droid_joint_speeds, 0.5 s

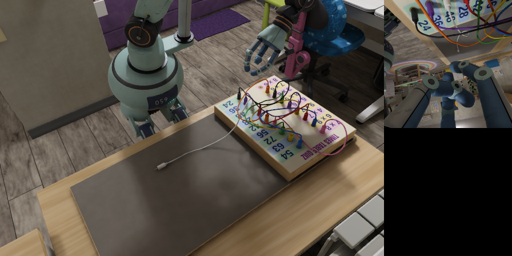R joints -45 23 95 -38 91 107, 357 181 200, 1 -71 -71, 68 -51 53, 19, tips 0 29 103, 10 6 147, -11 6 147. Torso joints 120. Base. Camera 948 -387 780, -61 34 -72, 54 84 -7

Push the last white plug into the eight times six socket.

[0.28, -0.24, 0.36, -0.15, -0.23, -1.16, 0.87, 0.000, 0.000, -0.002, 0.000, 0.000, 0.000, 0.000, 0.000, 0.000, 0.000, 0.000, 0.000, 0.000]
